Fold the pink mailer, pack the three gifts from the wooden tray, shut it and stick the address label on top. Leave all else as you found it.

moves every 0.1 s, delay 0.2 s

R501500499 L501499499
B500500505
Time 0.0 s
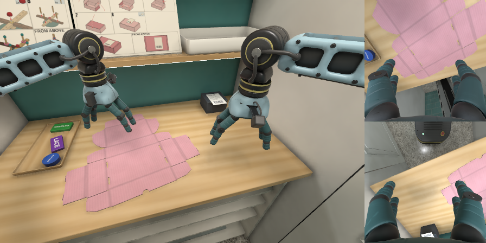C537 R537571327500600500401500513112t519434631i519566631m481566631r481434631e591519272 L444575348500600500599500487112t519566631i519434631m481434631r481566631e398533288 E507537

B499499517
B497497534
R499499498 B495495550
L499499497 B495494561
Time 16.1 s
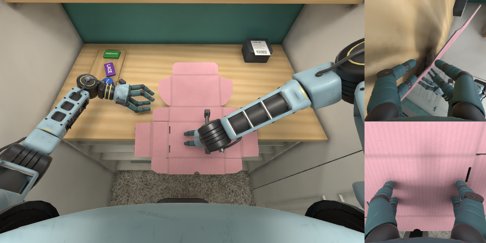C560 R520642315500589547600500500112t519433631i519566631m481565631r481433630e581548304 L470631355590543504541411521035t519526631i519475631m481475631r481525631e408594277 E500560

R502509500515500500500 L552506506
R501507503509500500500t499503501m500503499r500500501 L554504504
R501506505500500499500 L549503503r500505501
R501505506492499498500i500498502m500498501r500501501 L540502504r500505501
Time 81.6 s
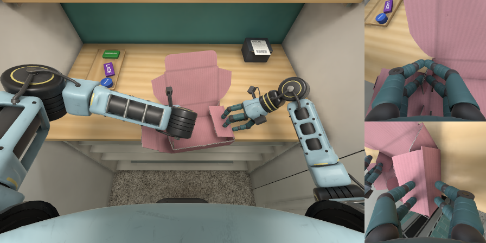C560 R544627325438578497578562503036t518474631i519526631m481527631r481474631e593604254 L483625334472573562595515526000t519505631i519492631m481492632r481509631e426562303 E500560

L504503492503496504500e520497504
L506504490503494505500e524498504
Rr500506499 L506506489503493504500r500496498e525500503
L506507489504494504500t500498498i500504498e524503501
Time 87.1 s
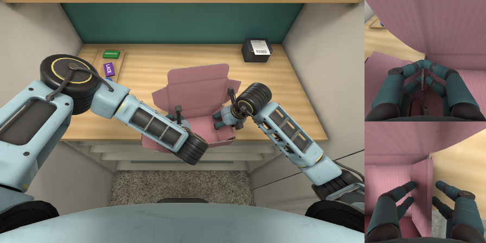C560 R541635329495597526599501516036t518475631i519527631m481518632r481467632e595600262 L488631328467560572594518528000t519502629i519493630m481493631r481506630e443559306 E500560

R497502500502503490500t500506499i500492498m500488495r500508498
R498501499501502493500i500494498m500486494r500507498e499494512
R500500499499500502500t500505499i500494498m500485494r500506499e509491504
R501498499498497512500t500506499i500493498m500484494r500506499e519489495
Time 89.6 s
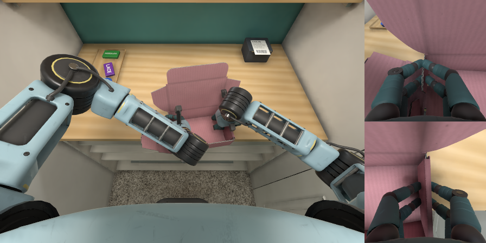C560 R542636329514595528598482512007t518487628i519510627m481509629r481485627e596595270 L488631328467560573594519528000t520500628i519491631m481493631r481506630e443558305 E500560

Li500528482
Lt499489493i500527483
Lt499490493
Rt501505499i500492496m500485492r500502500 Lt499495496i500521487m500521487r500481489
Rt501502500i500496498m500488495r500499501 Lt499518504i500496499m500497499r500505500
Rt500501501i500498499m500491496r500496502 Lt500541506i500464503m500467502r500534503
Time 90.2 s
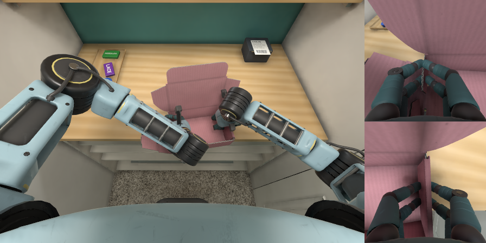C560 R542636329514595528598482512008t518486628i519510627m481509629r481485628e596595270 L488631328467560573594519528000t519501627i519492631m481493631r481506630e443558305 E500560

Rt500500501i500500499m500492496r500495501 Lt500551502i500453501m500456500r500544501
Ri500501499m500493496r500496501 Lt500536499i500459499m500461499r500539500
Ri500501500m500495498 Lt500516498i500479497m500479498r500521498
Rt500505499i500497500m500492498r500503500 Li500493498m500490498
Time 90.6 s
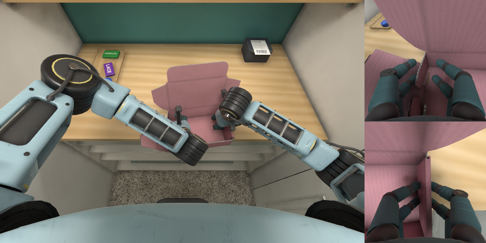C560 R542636329514595528598482511011t519485629i519512627m481509629r481480629e596595270 L488631328467560573594519528070t519545632i519459634m481462633r481538633e443559305 E500560

Ri500497500m500493498r500506498 Li500499500m500497500
Rt500504499i500498500 L500496498499500499500t500499500i500501500m500499500
Rt500503500r500504499 L501490496498500499500
Rm500494498 L503481493497500499500e502481502
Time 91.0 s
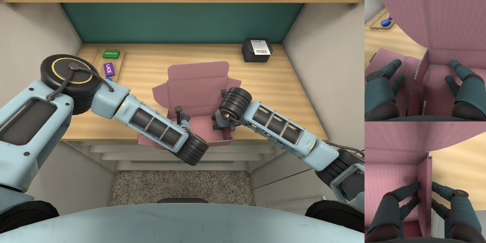C560 R542636329514595528598482511010t519486629i519512628m481508629r481481629e596595270 L488631328467560572594519528091t519553631i519446632m481449631r481551631e443558305 E500560

L504471490498499498500i500501500e503470503
Rr500503499 L507467489496496493500e502466503
Rt500502499e499502501 L511470489492491485500t500499500i500501500e491474501
R499500499500500501500i500498499m500495498 L514478490488487479500
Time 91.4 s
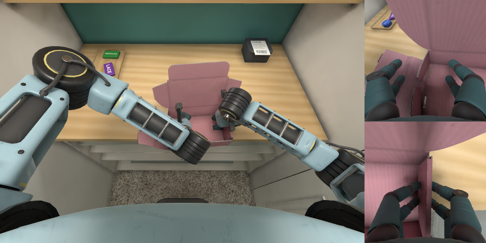C560 R542636329514595528598482511010t519486630i519512628m481508629r481481629e596595270 L489622325468564570595516528089t519553631i519447632m481449631r481551631e443550306 E500560

R500501499500499502500e504496500 L515485491486485475500
R500501499499499504500e508493500 L515489492486485474500
R500501499499499506500 L514491492486485474500
R500501499499499506500e510492498 L514492492486485474500
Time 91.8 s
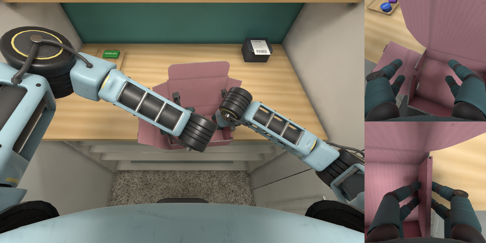C560 R542636329512595528598484512010t519486629i519512628m481508629r481481629e598593270 L495616321479582554590495543088t519552631i519448632m481449631r481551631e436547306 E500560

R500501499499499506500 L515492492486485474500
R500501499499499504500 L514493492486485474500e473519494
L514493493486485474500e472523492
Rt500501500i500497499m500496499 L513493493486485474500e474521491
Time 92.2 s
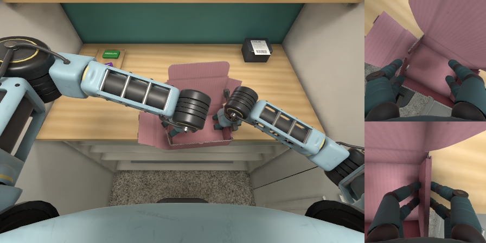C560 R542636329505596527599491513010t519486629i519512628m481508629r481481629e601591269 L501614318498593536576478562088t519552631i519448632m481449631r481552631e426552305 E500560

L513494494486485474500
L513496495486485474500
L513498499486486474500
Rt500502500m500497499 L512501502486486474500
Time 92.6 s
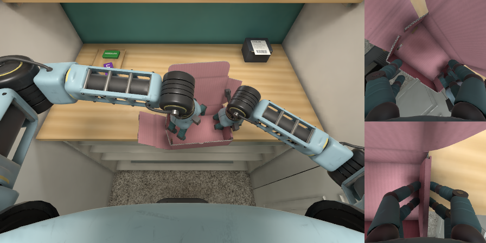C560 R542636329504596527599492514010t519485630i519511627m481508629r481481629e601591269 L507612316524595521553469579088t519552631i519448632m481449631r481552631e417559301 E500560

L511504506486485474500
L511506508486485474500
L511507509486485474500
L511508510486485474500
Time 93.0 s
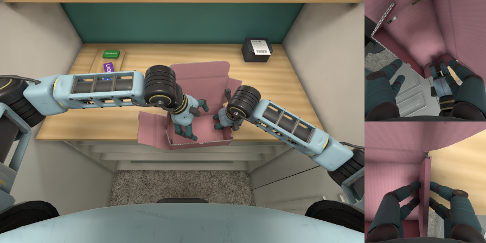C560 R542636329504596527599492514010t519485630i519511628m481508630r481481629e601591269 L512612317550586512528471592088t519552631i519448632m481449631r481552631e410567296 E500560

L512509509487485474500
L512509509487485473500
L512509508486485473500
L515511509487486476500
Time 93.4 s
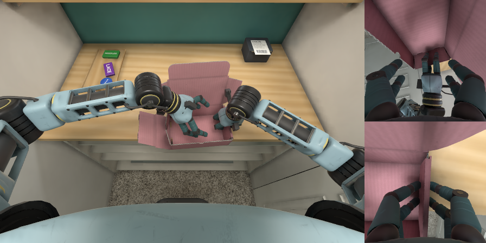C560 R542636329504596527599492514010t519485630i519511628m481508630r481481629e601591269 L516614320570571509505482598088t519552631i519448632m481449631r481552631e405577289 E500560

L522517509490488480500
L525519507493492486500
L523518504
L516512502499498497500
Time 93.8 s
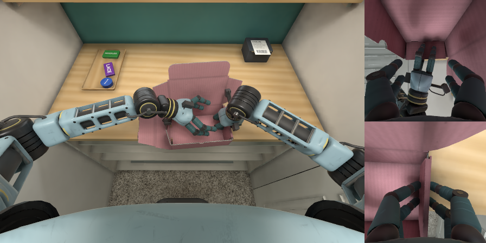C560 R542636329504596527599492514010t519486630i519512628m481508630r481481629e601591269 L524619324586549513485499599088t519552631i519448632m481449631r481552631e408586284 E500560

L509507500
hold
hold
hold
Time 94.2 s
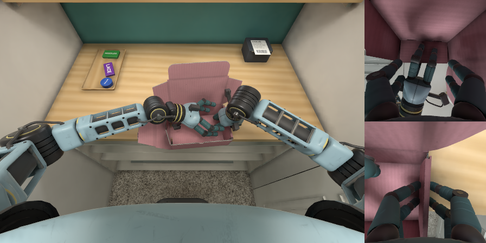C560 R542636329504596527599492514010t519486630i519512628m481508630r481481629e601591269 L528623325587546514483501599088t519552631i519448632m481449631r481552631e411589284 E500560

L505502501500503500500
L511506503500506500500e514498510
L516509504500506500500
L517510504500505500500
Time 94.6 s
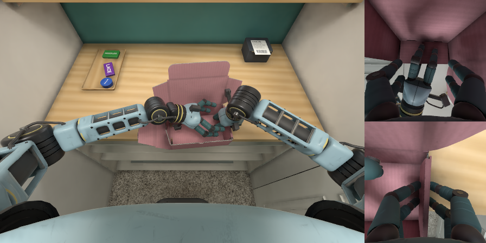C560 R542636329504596527599492514010t519486630i519512628m481508630r481481629e601591269 L530624326588546511487501599088t519552631i519448632m481449631r481552631e414589286 E500560

L515511502
L511511501
Rr501504499 L506511500
L502511499
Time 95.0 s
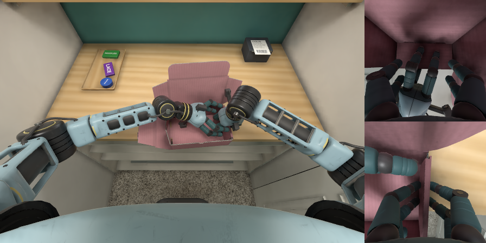C560 R542636329504596527599492514010t519486630i519511628m481508630r481481629e601591269 L535627327588546507491501600088t519552631i519448632m481449631r481552631e420590288 E500560

L500511499
Rr501503499 L500510499
Rr501503499 L500509499
Rr501503499 L501508499
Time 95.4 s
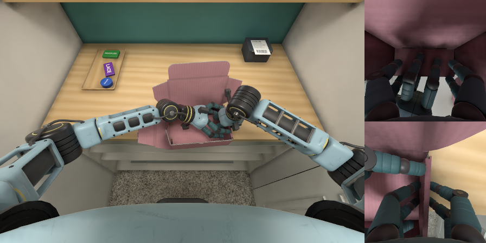C560 R542636329504596527599492514010t519486630i519512628m481509630r481482629e601591269 L536631327588546508491501600088t519552631i519448632m481448631r481552631e421592287 E500560

Rt500501500m500496499r501503499 L501505499501500501500
Rr501503499
Rr501503499
Rr501503499 Lr500499501
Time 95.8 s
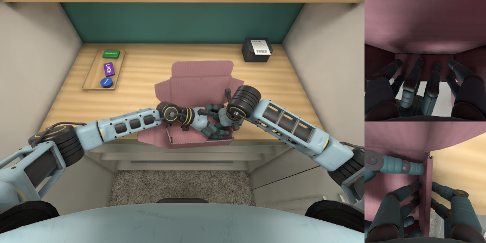C560 R542636329504596527599492513010t519486630i519512628m481509630r481482629e601591269 L536633327588546508491500600088t519552631i519448632m481448631r481552631e422592286 E500560

Rr501503499
Rr501503499 Lm500502500r500498501
Rr501503499
Rr501503499 L500500499
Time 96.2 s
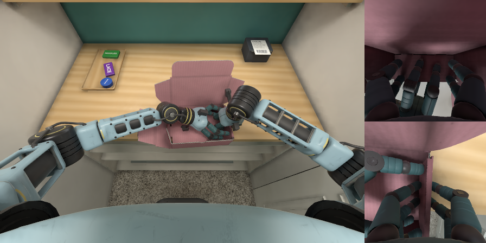C560 R543636329505596527599492513010t519486630i519512628m481509630r481482629e601591269 L536633327588546508491500600088t519552631i519448632m481448631r481552631e422592286 E500560

R499501499r501503499 L498496499r500498500
R499502499r501503499 L497492499
R499503499r501503499 L497486499r500498500
Rr501503499 L499482499
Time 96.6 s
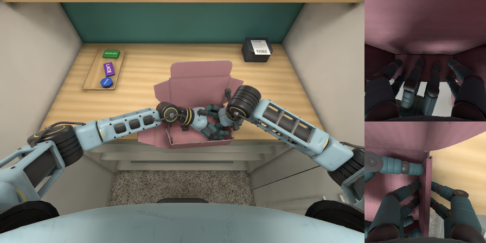C560 R542636329504596527599492513010t519486630i519512628m481509630r481482629e601591269 L536632327588547508491500600088t519552631i519448632m481449631r481551631e421592286 E500560

Rr501502499 L499482499m500499500r500501500
Rr501502499 L500485499r500501500
Rr501502499 L500490499
Rr501502500 L501495499
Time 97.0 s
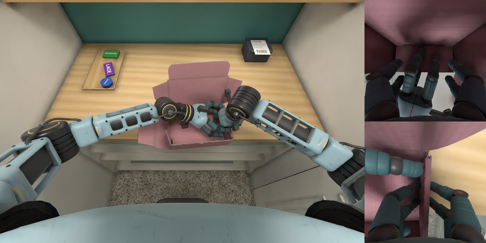C560 R542636329504596527599492514010t519486630i519511627m481509630r481482629e601591269 L535627327588547508491500600088t519552631i519448632m481449631r481551631e419589288 E500560

Rr501502500
Rr501502500
Rr501502499
Rr501502499 L500500499
Rr501502499 L502503499
Rr501502500 L505507499
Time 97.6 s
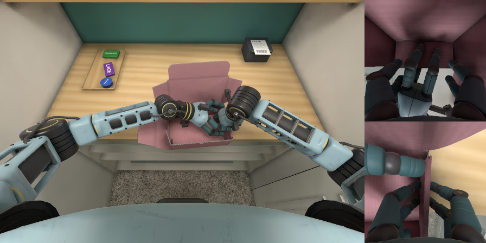C560 R542636329504596527599492514010t519486630i519511627m481509630r481482629e601591269 L536626327588547508491500600088t519552631i519448632m481448631r481551631e419589288 E500560

Rr501502500 L505510499
Rr501502500 L503512499
Rr501502499 L501513499
Rr501502499 L500512499
